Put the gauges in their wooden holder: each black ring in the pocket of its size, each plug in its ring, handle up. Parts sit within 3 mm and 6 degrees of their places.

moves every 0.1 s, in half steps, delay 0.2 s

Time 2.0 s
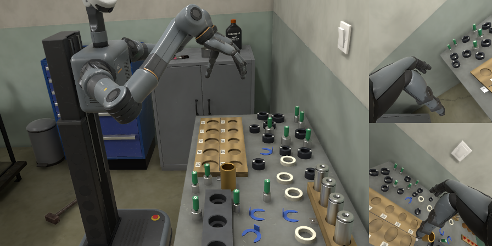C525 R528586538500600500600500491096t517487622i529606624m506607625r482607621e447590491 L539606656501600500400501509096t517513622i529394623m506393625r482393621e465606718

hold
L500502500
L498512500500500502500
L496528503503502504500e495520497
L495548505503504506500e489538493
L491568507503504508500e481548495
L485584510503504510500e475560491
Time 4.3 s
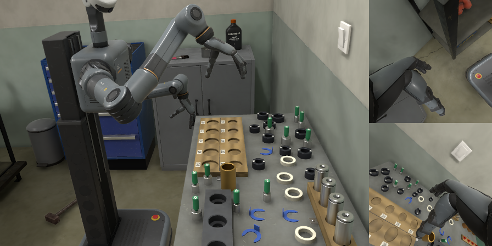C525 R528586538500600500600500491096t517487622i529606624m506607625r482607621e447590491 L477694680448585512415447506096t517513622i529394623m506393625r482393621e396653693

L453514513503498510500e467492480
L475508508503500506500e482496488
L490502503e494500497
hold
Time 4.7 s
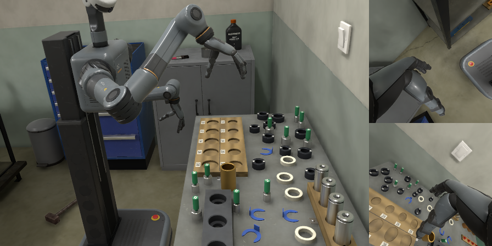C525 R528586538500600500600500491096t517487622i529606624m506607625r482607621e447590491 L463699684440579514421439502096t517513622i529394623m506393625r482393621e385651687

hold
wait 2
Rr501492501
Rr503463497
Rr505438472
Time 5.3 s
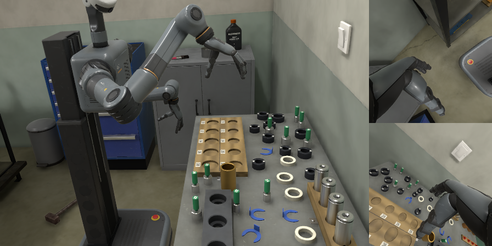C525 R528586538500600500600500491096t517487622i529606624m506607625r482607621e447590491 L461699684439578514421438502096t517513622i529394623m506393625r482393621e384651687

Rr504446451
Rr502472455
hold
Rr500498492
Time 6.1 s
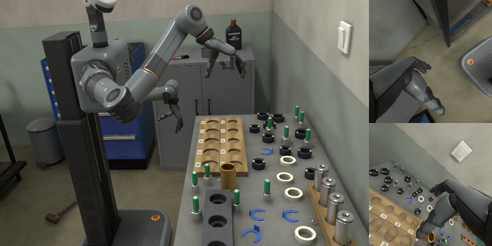C525 R528586538500600500600500491096t517487622i529606624m506607625r487539570e447590491 L461699684439578514421438502096t517513622i529394623m506393625r482393621e384651687

R512580496t500510500i499488500m500488500r500500499
R512598496t500510500i499490500m500489500
R510606497t500508500i500496500m500495500
R506598499i500497500m500496500
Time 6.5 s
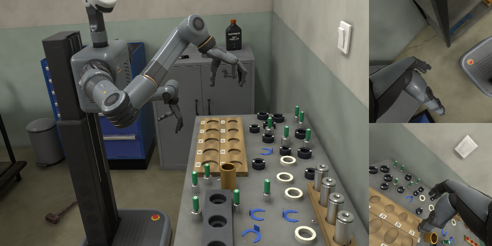C525 R530596538500600500600500491078t517499624i528593625m506594625r487540567e444595490 L461699684439578514421438502096t517513622i529394623m506393625r482393621e384651687

R504580499
R502558500t500510500i500494500m500494500r500500498
R500540500t500499500i500499500m500499500r500501500
R500520500t500508500i500495500m500495500r500500499
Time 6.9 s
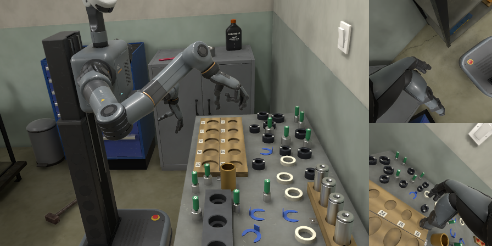C525 R531617537500600500600500491064t517507624i527587625m506587625r487540567e439603488 L461699684439578514421438502096t517513622i529394623m506393625r482393621e384651687

R500508500t500496500i500502500m500502500r500500501
hold
hold
Rt500498499
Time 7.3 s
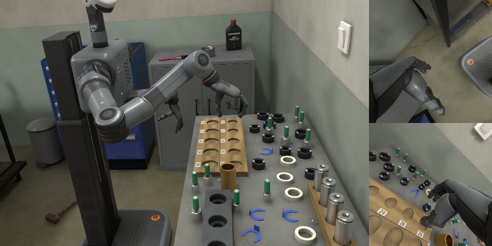C525 R532622537500600500600500491055t517512624i527583625m506583625r487540566e437605488 L461699684439578514421438502096t517513622i529394623m506393625r482393621e384651687

R498494500e498492498 L500496500
R498480500e500476498 L500482500e500482500
R500466500e502464500 L500466500e500468500
R500458500e502458500 L500458500e500460500
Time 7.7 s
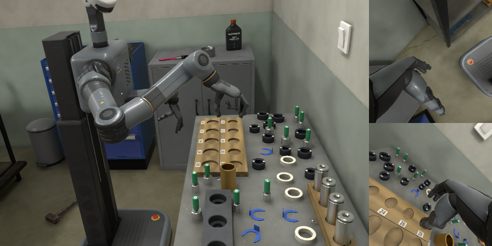C525 R531622537500600500600500491062t517508624i527585625m506586625r487540566e437605488 L461699684439578514421438502096t517513622i529394623m506393625r482393621e384651687

R500460500e500458500 L500460500e500458500
R500470500e500466500 L500470500e500464500
R500486500
hold
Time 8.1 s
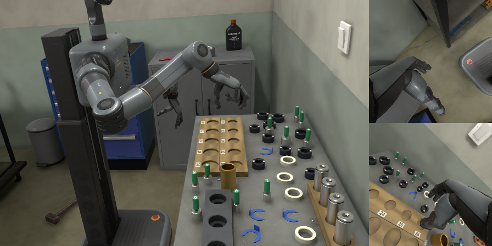C525 R531614537500600500600500491062t517507623i527585625m506586625r487540566e437596488 L461691684439578514421438502096t517513622i529394623m506393625r482393621e384643687

hold
hold
hold
hold
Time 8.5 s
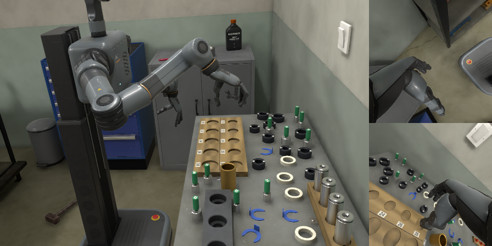C525 R531612537500600500600500491062t517507623i527585625m506586625r487540566e437594488 L461689684439578514421438502096t517513622i529394623m506393625r482393621e384641687

B500500504
B500500512
B500500523
R500500502 B500500533
L498500502 B500500541
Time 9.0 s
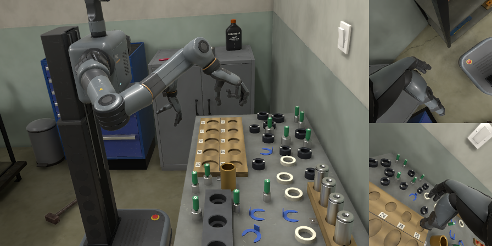C525 R533612540500600500600500493062t517507623i527585625m506586625r487540566e438594488 L460689685439578513421438500096t517513622i529394623m506393625r482393621e383641687

R501500504 B500500548
B500500554
B500500561
B500500567
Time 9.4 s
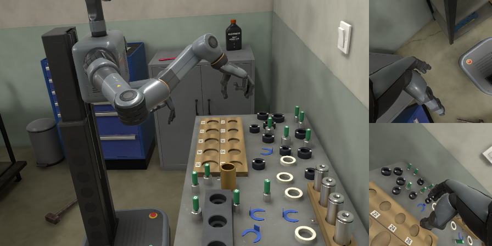C525 R541612559500600500600500506062t517507623i527585625m506586625r487540566e452594495 L450689693437578505422438490096t517513622i529394623m506393625r482393621e374640685

R500498502 B500500571
L498500502 B500500575
L498500500500498500500 B500500580
B500500583
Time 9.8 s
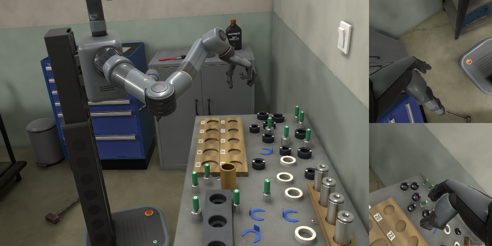C525 R548612589500600500597500526062t517507623i527585625m506586625r487540566e474594508 L432689703438578493426438474096t517513622i529394623m506393625r482393621e360640679

R500500502 B500500583
B500500582
B500500583
B500500581
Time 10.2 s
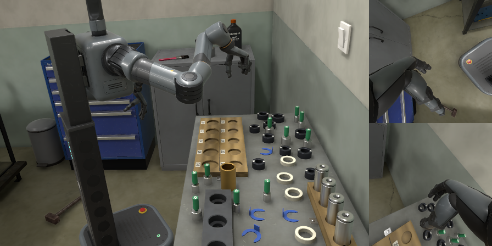C525 R549612628500600500588500548062t517507623i527585625m506586625r487540566e496594531 L408689709442578477435438457096t517513622i529394623m506393625r482393621e344640669

B500500578
B500500573
R500500498 B500500569
B500500563
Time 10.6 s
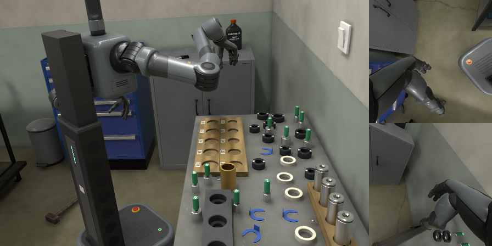C525 R541612664500600500573500568062t517507623i527585625m506586625r487540566e513594558 L384689709449578464447438442096t517513622i529394623m506393625r482393621e332640655

B500500557
B500500549
R500500498 B500500541
B500500534
